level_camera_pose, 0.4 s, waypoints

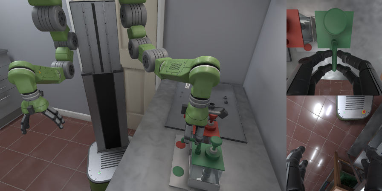R -444 498 571, 0 100 0, 98 0 21, 126, tips 18 -74 147, 18 74 147, -18 74 147, -18 -74 147. L 168 446 439, -1 100 -1, -27 -2 -96, 6, tips 18 12 146, 18 -11 146, -18 -10 146, -18 12 146. Base. Camera 1454, -1 52 86, 100 1 0
R389625393500600500598500521126t500500500i500500500m500500500r500500500 L542612360499600499473498404006t500500500i500500500m500500500r500500500 B500500500

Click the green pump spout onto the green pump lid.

L542612360499600499473498404000t500470480i500541468m500542467r500457466
